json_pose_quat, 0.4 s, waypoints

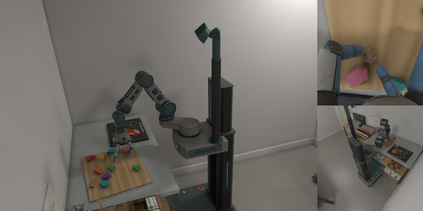R 513 -26 45, 0 0 -100, 82 -57 0, 42, tips 0 -30 158, 124 0 138, 0 30 157, -124 0 138. Base. Camera 544 1518 1042, -17 -90 -41, -97 22 -8
{"arm": {"position": [0.513, -0.026, 0.045], "rotation": [0.001, -0.885, -0.466, 0.000], "gripper": 0.042, "thumb": [0.000, -0.030, 0.158], "index": [0.124, 0.000, 0.138], "middle": [0.000, 0.030, 0.157], "ring": [-0.124, 0.000, 0.138]}, "base": [0.000, 0.000, 0.000]}

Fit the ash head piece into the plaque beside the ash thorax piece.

{"arm": {"position": [0.511, -0.026, 0.031], "gripper": 0.025, "thumb": [0.000, -0.022, 0.158], "index": [0.123, 0.000, 0.139], "middle": [0.000, 0.022, 0.157], "ring": [-0.123, 0.000, 0.138]}}
